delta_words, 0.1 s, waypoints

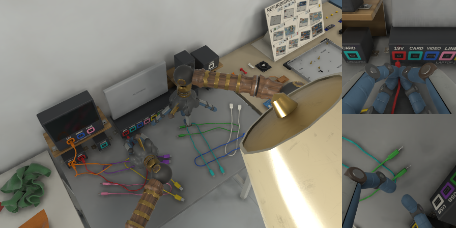R 9 1114 817, 0 100 0, -24 0 97, 21, tips 0 -20 163, 146 0 157, 0 20 163, -146 0 157. L -234 1145 716, -52 38 76, 43 -65 62, 2, tips 0 10 176, 10 0 177, 2 -12 178, -12 2 177. Base. Camera 1184, -4 80 60, 100 5 0

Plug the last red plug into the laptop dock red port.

R right 1 open 1t500500500i501500500m500500500r500500500 L left 1 away 1 tipaway 0 close 2t500487491i478500485m499524484r524499484 B500500500
